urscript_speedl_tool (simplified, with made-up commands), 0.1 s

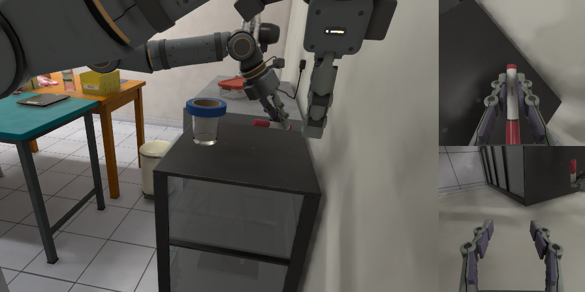R 131 94 345, 15 91 40, 27 -42 87, 62. L 181 237 705, 56 83 5, 56 -33 -76, 15. Camera 329, 2 41 91, 100 -6 0

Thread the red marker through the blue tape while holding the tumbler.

right: speedl(in_tool([0.037, 0.011, 0.019, -0.36, 0.37, 0.49]), a=5)
right: rq_move(145)
left: speedl(in_tool([-0.102, 0.083, -0.049, -0.14, -0.28, -0.62]), a=5)
left: rq_move(255)
